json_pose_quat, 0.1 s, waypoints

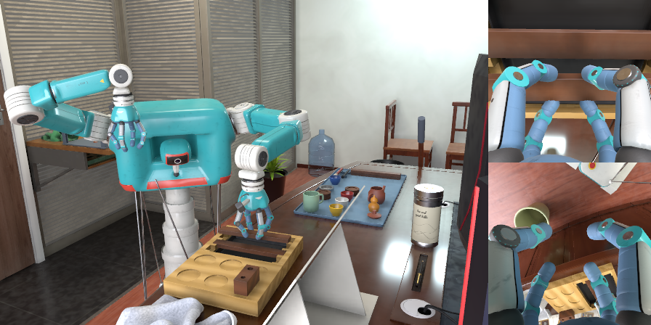R 310 -138 280, -1 0 -100, 24 97 0, 51, tips 0 -32 123, 32 0 123, 0 32 123, -32 0 123. L 575 201 69, 0 1 -100, 20 -98 -1, 37, tips 0 25 123, 25 0 123, 0 -25 123, -25 0 122. Base. Camera 1635 3 564, -95 16 -26, 17 98 -3
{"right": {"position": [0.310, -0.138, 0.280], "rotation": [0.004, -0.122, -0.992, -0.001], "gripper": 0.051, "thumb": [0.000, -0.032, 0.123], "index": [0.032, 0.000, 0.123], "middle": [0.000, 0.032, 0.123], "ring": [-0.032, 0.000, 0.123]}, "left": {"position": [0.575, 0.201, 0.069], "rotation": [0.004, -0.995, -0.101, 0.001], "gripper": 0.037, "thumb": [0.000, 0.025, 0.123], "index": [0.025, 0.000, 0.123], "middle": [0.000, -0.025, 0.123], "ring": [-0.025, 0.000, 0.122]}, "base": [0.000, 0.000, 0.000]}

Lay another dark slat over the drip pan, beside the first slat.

{"right": {"rotation": [0.004, -0.119, -0.993, 0.000], "gripper": 0.050}, "left": {"position": [0.575, 0.201, 0.065], "rotation": [0.003, -0.995, -0.104, -0.001], "gripper": 0.022, "thumb": [0.000, 0.013, 0.117], "index": [0.007, 0.000, 0.114], "middle": [0.000, -0.007, 0.114], "ring": [-0.008, 0.000, 0.115]}, "base": [0.001, 0.000, 0.000]}
